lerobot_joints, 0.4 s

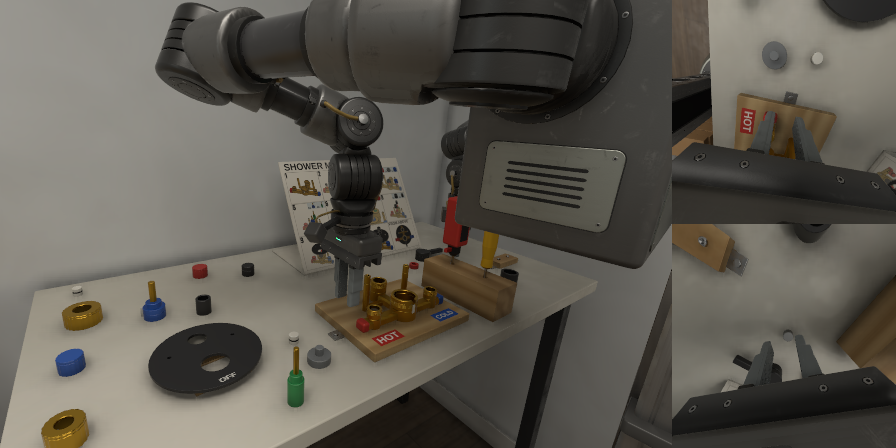R joints 92 47 -123 128 -63 -18 130, 374 -310 55, 0 0 -100, -60 80 0, 32. L joints 92 15 -116 137 -70 -17 110, 328 145 87, 0 0 -100, 99 -15 0, 26. Torso joints 788. Base. Camera -68 557 386, 69 -66 -29, -68 -73 4
{"right_j1.pos": 91.7, "right_j2.pos": 46.9, "right_j3.pos": -122.6, "right_j4.pos": 127.7, "right_j5.pos": -63.5, "right_j6.pos": -17.6, "right_j7.pos": 129.5, "right_grip.pos": 29, "left_j1.pos": 92.3, "left_j2.pos": 14.7, "left_j3.pos": -116.3, "left_j4.pos": 136.6, "left_j5.pos": -70.3, "left_j6.pos": -16.9, "left_j7.pos": 110.0, "left_grip.pos": 24, "t1.pos": 788.2, "forward.pos": 0.0, "left.pos": 0.0, "turn_left.pos": 0.0}

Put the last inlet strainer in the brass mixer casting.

{"right_j1.pos": 90.3, "right_j2.pos": 45.6, "right_j3.pos": -121.8, "right_j4.pos": 127.1, "right_j5.pos": -63.6, "right_j6.pos": -18.3, "right_j7.pos": 130.4, "right_grip.pos": 29, "left_j1.pos": 91.4, "left_j2.pos": 30.0, "left_j3.pos": -119.1, "left_j4.pos": 130.3, "left_j5.pos": -67.0, "left_j6.pos": -17.2, "left_j7.pos": 88.1, "left_grip.pos": 28, "t1.pos": 793.1, "forward.pos": 0.2, "left.pos": 0.0, "turn_left.pos": 0.0}
